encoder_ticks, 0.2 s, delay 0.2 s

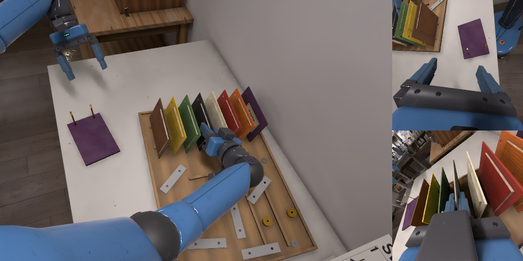R joints 19 24 49 71 -67 -77, 656 -212 77, 56 73 -39, 65 -68 -34, 11. L joints 9 41 49 34 -109 33, 604 176 146, -24 -57 -79, -62 71 -33, 94. Torso joints 761. Base. Camera 166 -346 758, 55 19 -81, 46 -88 11
2268,2326,2607,2860,1283,1171,11,2146,2516,2611,2433,805,2418,94,761,0,0,2048

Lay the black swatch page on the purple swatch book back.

2275,2322,2685,2832,1252,1243,0,2158,2508,2607,2455,816,2424,94,761,0,0,2048
